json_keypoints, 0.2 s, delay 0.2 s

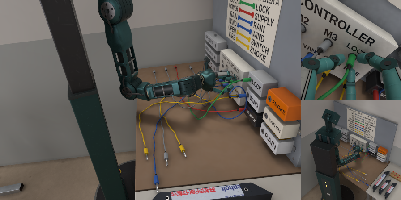R 509 -149 133, 96 -15 -25, -16 -99 -3, 27, tips 0 -21 152, 19 11 152, -19 11 153. Base. Camera -55 -872 605, 21 83 -52, 94 -31 -11
{"arm": {"points": [394.6, -130.9, 163.6, 513.0, -125.7, 133.9, 505.5, -171.8, 132.4], "thumb": [0.0, -21.5, 151.9], "index": [18.9, 10.9, 152.4], "middle": [-18.8, 10.9, 152.7]}, "base": [0.0, 0.0, 0.000]}

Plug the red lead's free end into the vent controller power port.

{"arm": {"points": [357.4, -130.2, 187.1, 476.7, -131.8, 160.4, 467.0, -177.4, 160.4], "thumb": [0.0, -21.5, 152.9], "index": [19.8, 11.0, 152.2], "middle": [-18.7, 10.7, 152.8]}, "base": [0.2, 0.0, 0.000]}
